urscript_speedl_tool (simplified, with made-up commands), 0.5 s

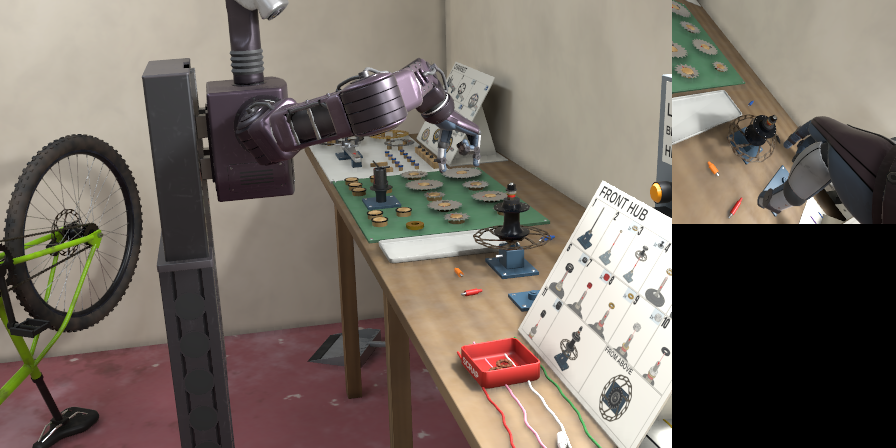R 216 417 1646, 0 100 0, 91 0 40, 42, tips 13 2 104, 12 76 105, 6 37 62, -8 34 55, -18 33 50. Base. Camera 673, -2 30 95, 100 6 0

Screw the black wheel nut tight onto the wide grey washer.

halt
